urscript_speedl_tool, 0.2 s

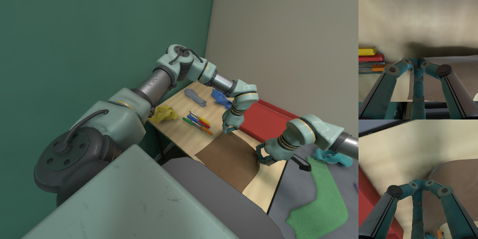R 383 538 207, 0 100 0, -100 0 -5, 0, tips 0 -1 147, 3 9 147, -13 6 144. L 249 530 361, 0 100 1, 96 0 -26, 0, tips 0 6 148, 8 -6 149, -6 -3 148. Base. Camera 590, 0 77 64, 100 0 0

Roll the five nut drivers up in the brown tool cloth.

speedl(in_tool([-0.027, -0.035, 0.016, 0.00, 0.00, 0.13]), a=5) # right
rq_move(251) # right
set_thumb([0.000, 0.000, 0.000]) # right
set_index([0.000, 0.000, 0.000]) # right
set_middle([0.000, 0.000, 0.000]) # right
speedl(in_tool([0.023, 0.010, 0.026, 0.00, -0.01, -0.09]), a=5) # left
rq_move(248) # left
set_thumb([0.000, 0.000, 0.000]) # left
set_index([0.000, 0.000, 0.000]) # left
set_middle([0.000, 0.000, 0.000]) # left
set_base([0.000, 0.000, 0.00])
